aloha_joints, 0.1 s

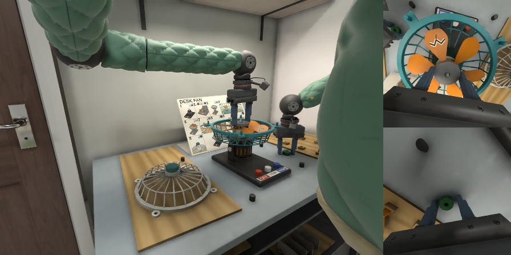R joints 87 57 -120 110 -104 60 -100, 664 -345 813, -1 0 -100, 39 92 0, 45. L joints 81 19 -94 105 80 -86 101, 665 -115 977, 0 0 -100, -25 97 0, 58. Torso joints 767. Base. Camera 66 250 1139, 93 -26 -26, -28 -96 -3
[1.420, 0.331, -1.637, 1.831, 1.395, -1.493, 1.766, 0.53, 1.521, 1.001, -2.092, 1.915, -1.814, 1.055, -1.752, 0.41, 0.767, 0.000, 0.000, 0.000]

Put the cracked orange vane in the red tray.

[1.431, 0.332, -1.628, 1.837, 1.408, -1.503, 1.768, 0.42, 1.557, 1.006, -2.106, 1.934, -1.803, 1.071, -1.737, 0.41, 0.766, 0.000, 0.000, 0.000]
